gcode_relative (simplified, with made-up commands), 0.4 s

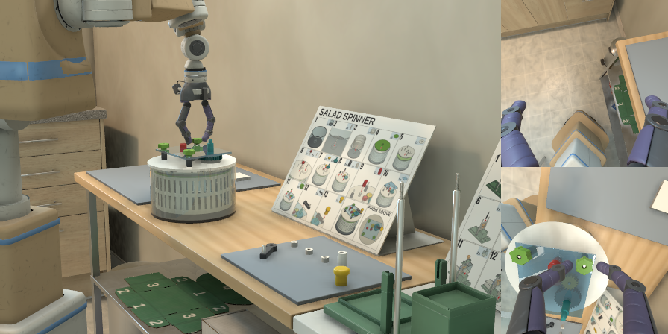R 507 -226 182, 0 0 -100, 91 -42 0, 36, tips 0 -26 146, 0 27 147. L 419 273 251, 34 30 -89, 67 -74 0, 126, tips 0 95 133, 0 -94 134. Base. Camera -1197 -1069 500, 91 37 -21, 37 -93 -1

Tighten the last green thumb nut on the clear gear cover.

T1 G91 G1 X0.0 Y0.2 Z1.5 A0.0 B0.1 C17.3 S36.6
